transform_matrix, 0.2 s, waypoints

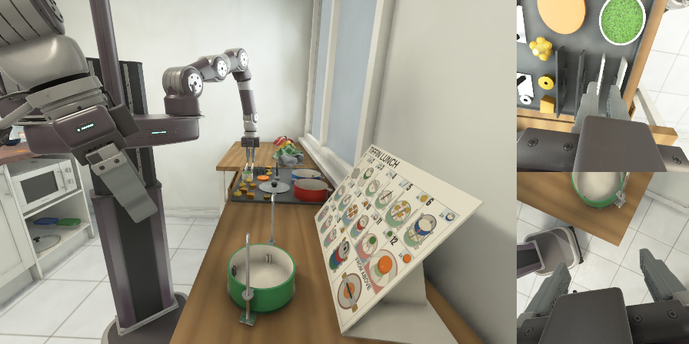R 526 -64 1121, 3 36 -93, 100 -9 0, 94. L -97 584 943, 0 1 -100, -66 -75 0, 16. Base. Camera 866 -113 1250, -75 59 -30, 61 79 1
right matrix: 0.086 0.996 0.031 0.526 0.928 -0.091 0.361 -0.064 0.363 -0.002 -0.932 1.121; gripper: 0.094
left matrix: 0.750 -0.662 0.000 -0.097 -0.662 -0.750 0.006 0.584 -0.004 -0.005 -1.000 0.943; gripper: 0.016
base: 0.000 0.000 0.000

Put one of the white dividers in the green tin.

right matrix: 0.090 0.995 0.033 0.525 0.928 -0.096 0.361 -0.063 0.362 -0.002 -0.932 1.121
left matrix: 0.750 -0.662 0.001 -0.096 -0.662 -0.750 0.005 0.589 -0.003 -0.004 -1.000 0.904
